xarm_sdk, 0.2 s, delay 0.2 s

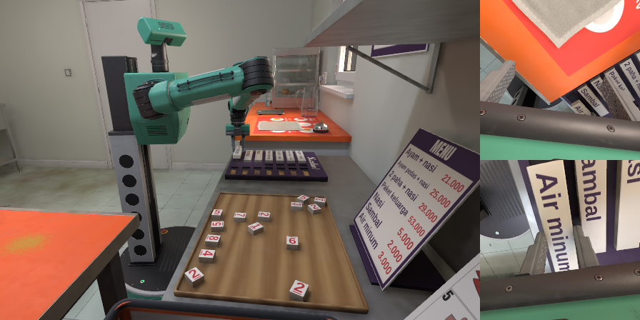R 392 -23 68, 0 -1 -100, 99 -13 0, 33. L 520 243 254, 0 -1 -100, 56 -83 0, 110. Base. Camera 376 -1247 424, 2 95 -32, 100 -2 -2
right.set_servo_cartesian([391.5, -22.6, 68.5, -179.9, 0.6, 82.7])
right.set_gripper_position(255)
left.set_servo_cartesian([520.3, 242.6, 253.6, 179.9, 0.4, 34.1])
left.set_gripper_position(850)
base.move(0.0, 0.0, 0.0)

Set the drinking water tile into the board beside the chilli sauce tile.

right.set_servo_cartesian([391.8, 3.6, 61.8, -179.9, 0.1, 82.7])
right.set_gripper_position(0)
left.set_servo_cartesian([520.3, 242.4, 254.0, 179.9, 0.4, 34.1])
